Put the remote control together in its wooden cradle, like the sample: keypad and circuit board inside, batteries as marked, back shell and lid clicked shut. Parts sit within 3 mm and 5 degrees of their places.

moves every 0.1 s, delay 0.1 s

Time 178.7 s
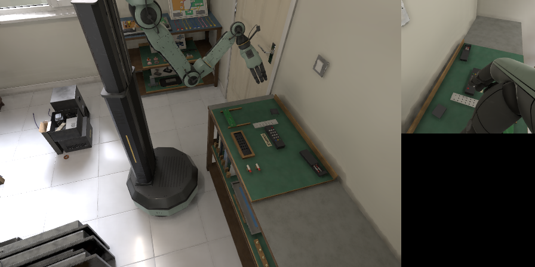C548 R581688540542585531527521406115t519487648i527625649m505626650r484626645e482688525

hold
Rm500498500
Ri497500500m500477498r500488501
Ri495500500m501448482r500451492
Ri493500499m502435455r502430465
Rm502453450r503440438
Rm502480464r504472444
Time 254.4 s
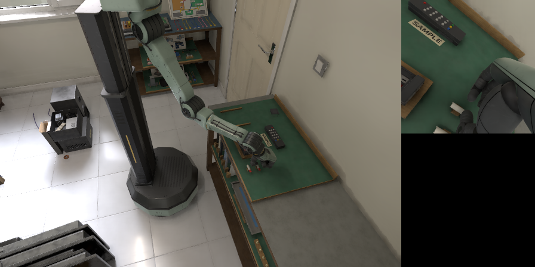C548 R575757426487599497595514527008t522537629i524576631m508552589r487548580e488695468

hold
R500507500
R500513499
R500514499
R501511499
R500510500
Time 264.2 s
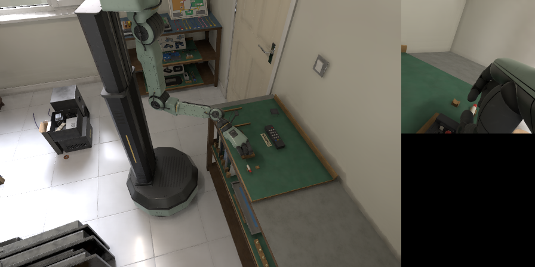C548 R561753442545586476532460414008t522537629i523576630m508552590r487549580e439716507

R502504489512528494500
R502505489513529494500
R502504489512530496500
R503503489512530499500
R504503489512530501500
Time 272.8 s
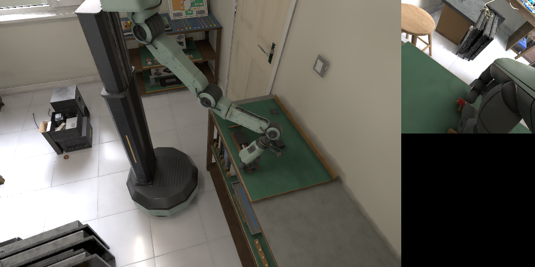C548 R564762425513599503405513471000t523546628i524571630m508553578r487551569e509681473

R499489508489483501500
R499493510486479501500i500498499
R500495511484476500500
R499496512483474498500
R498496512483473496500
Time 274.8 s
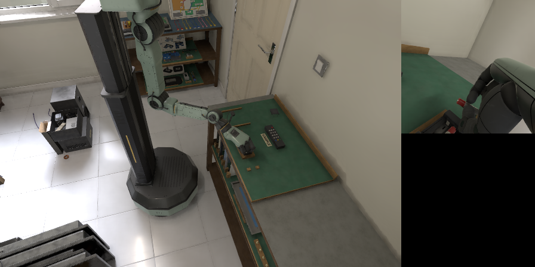C548 R563753446545588483556457429000t522546628i524571630m508553578r487551569e438716508

R500500504499485503500
R500500504499485504500
R500500504499485504500
R501500504500485505500
R502501504500483507500
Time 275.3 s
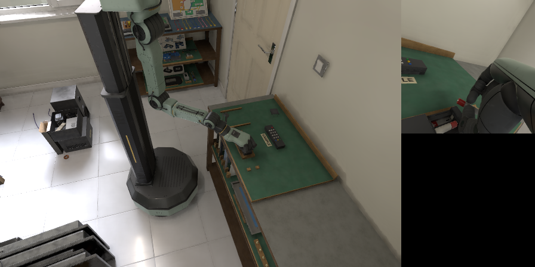C548 R563753449542591493577461449000t522546628i524571630m508553578r487551569e439716508

R502502505500479509500
R502502507500476512500
R503501508500474515500
R503502509499472516500
R503503510497472516500
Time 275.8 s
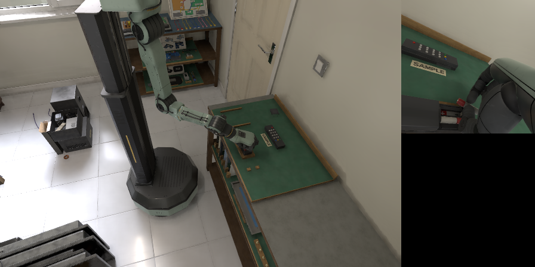C548 R563754453522597506597479488000t522546628i524571630m508553578r487551569e450715500

R503504509496475515500
R502506507497482512500
R501507504498489508500
R500505502499495504500
hold
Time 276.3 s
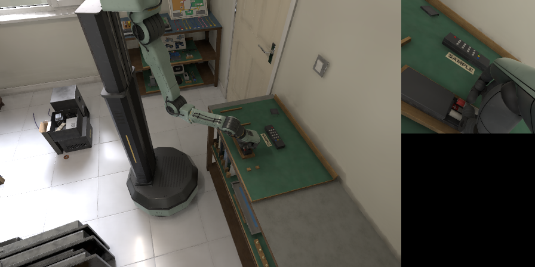C548 R563757457499600504597500524000t522546628i524571630m508553578r487551569e464712490

hold
hold
R500503499501501500500
R500507499502502500500
R500507499
R500506499501501500500
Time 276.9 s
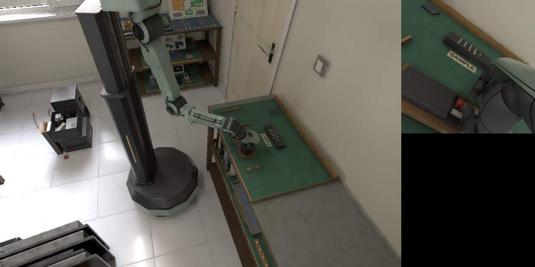C548 R563759457499600505597500523000t522546628i524571630m508553578r487551569e465712490

Rt500501500i500499500
Rt500499500i500501500
hold
Rt500498500i500502500
Rt500498500
Rt500496500i500503500
Ri500501500
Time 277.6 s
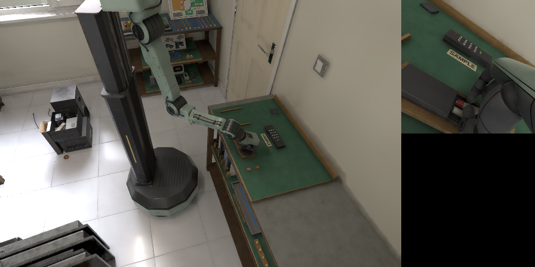C548 R563760456499600506598500522000t522545628i524573630m508553578r487551569e465712490

hold
Ri500499500
R500499500499500500500
R501496500497497499500
R502492500495495498500t500501501i500499501m500499512r500498511
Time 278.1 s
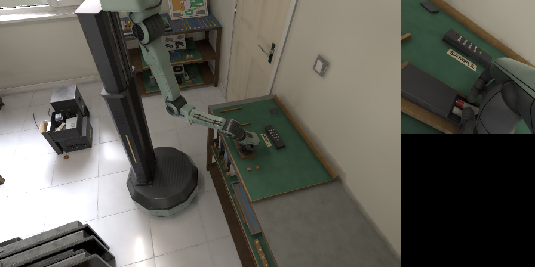C548 R563760456499600505597500522002t522542628i524573630m508553578r487551569e465712490

R502492500496496499500t500504501i500496501
R500494500
R500496500t500504500i501495500
Rt500503500i501494500
Rt500503500
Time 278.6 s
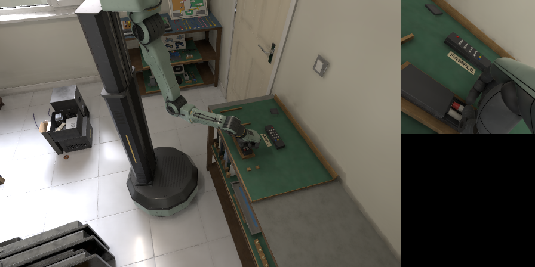C548 R564757456500600500596500527000t522546629i525568631m508552590r487549580e465712490

R500501500t500503500i500495500
R500503500t500500499i500499499
R500504500t500502498i500496498m500500498r500500498
R500505500m500499496r500500496
R500507500t501504498i501496498
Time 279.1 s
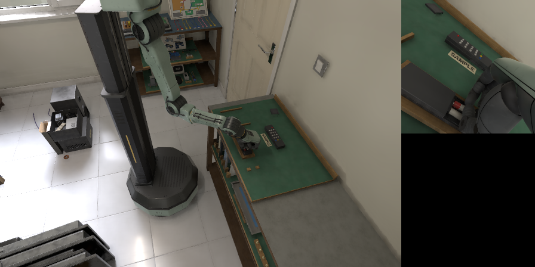C548 R564758456500600500596500527000t522548628i525563630m508552588r487549578e465712490

R500509500t500502499i500498499m500500496r500500496
R500509501t500503500i500497499m500500497
R500507501t501503499m500500496r500500497
R499505501m500500496r500501497
Rr500501497
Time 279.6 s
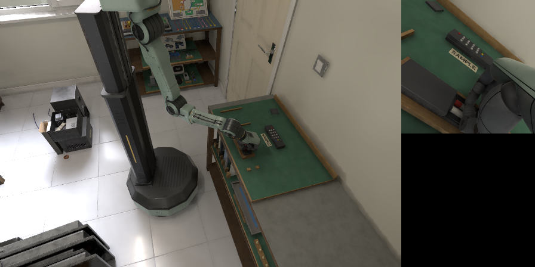C548 R564760456500600500596499527000t522548628i525562629m508552583r487549573e465712490

Ri500498500m500501497r500501497
R499503501r500501498
R499494501m500501498
R499483501
R500477500
